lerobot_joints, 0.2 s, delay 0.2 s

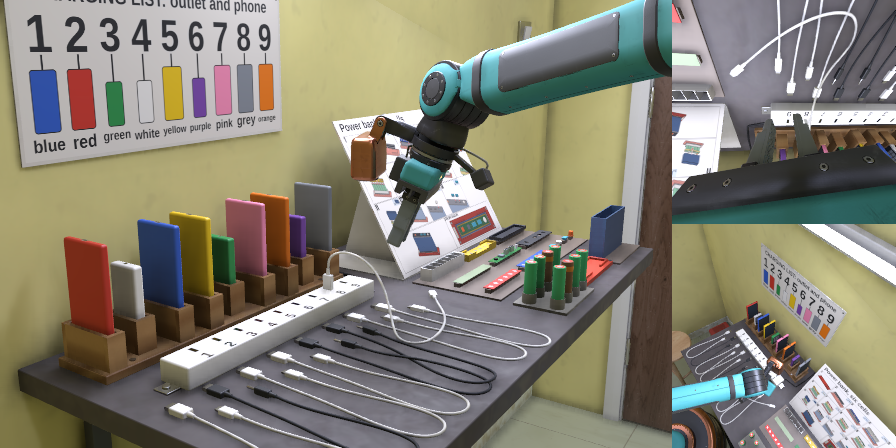R joints 8 -7 111 15 59 -42, 642 -34 115, 31 17 -93, -47 88 1, 26. Base. Camera -55 753 384, 71 -67 -23, -69 -73 -1
{"j1.pos": 8.1, "j2.pos": -7.2, "j3.pos": 111.3, "j4.pos": 14.6, "j5.pos": 59.4, "j6.pos": -41.9, "grip.pos": 23, "forward.pos": 0.0, "left.pos": 0.0, "turn_left.pos": 0.0}

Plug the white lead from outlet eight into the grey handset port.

{"j1.pos": 9.1, "j2.pos": -13.3, "j3.pos": 120.2, "j4.pos": 9.8, "j5.pos": 40.0, "j6.pos": -16.8, "grip.pos": 23, "forward.pos": -0.2, "left.pos": 0.2, "turn_left.pos": 0.0}
